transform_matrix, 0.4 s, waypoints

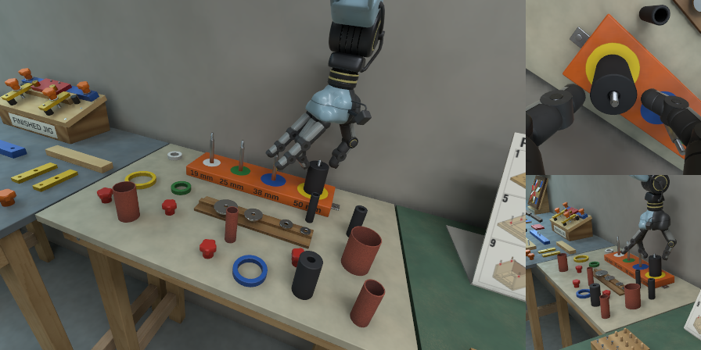R 634 -489 119, -1 2 -100, -40 92 2, 57, tips 0 -41 176, 30 120 161, 0 39 178, -30 120 161. Camera 49 -370 384, 87 2 -49, 9 -99 12
matrix: -0.917 -0.400 -0.007 0.634 -0.400 0.916 0.021 -0.489 -0.002 0.022 -1.000 0.119; gripper: 0.057; thumb: 0.000 -0.041 0.176; index: 0.030 0.120 0.161; middle: 0.000 0.039 0.178; ring: -0.030 0.120 0.161

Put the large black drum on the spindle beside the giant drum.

matrix: -0.913 -0.408 -0.009 0.597 -0.408 0.913 0.029 -0.484 -0.004 0.030 -1.000 0.158; gripper: 0.046; thumb: 0.000 -0.036 0.176; index: 0.030 0.124 0.157; middle: 0.000 0.033 0.178; ring: -0.030 0.124 0.157
